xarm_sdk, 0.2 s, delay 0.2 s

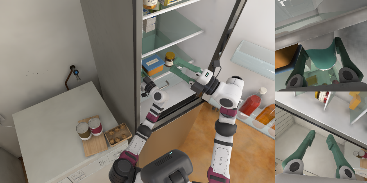R 387 61 663, 32 93 19, 20 13 -97, 36. L 611 274 340, 58 81 7, -81 58 0, 77. Camera -122 85 1145, 59 14 -79, 23 -97 0
right.set_servo_cartesian([386.9, 61.1, 663.3, -79.1, -8.2, -20.7])
right.set_gripper_position(305)
left.set_servo_cartesian([610.9, 273.8, 340.0, 2.5, 85.7, 56.8])
left.set_gripper_position(654)

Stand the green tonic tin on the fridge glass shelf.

right.set_servo_cartesian([386.1, 60.6, 663.5, -79.1, -8.2, -20.7])
left.set_servo_cartesian([610.2, 273.8, 339.7, 3.3, 85.9, 57.9])
left.set_gripper_position(746)
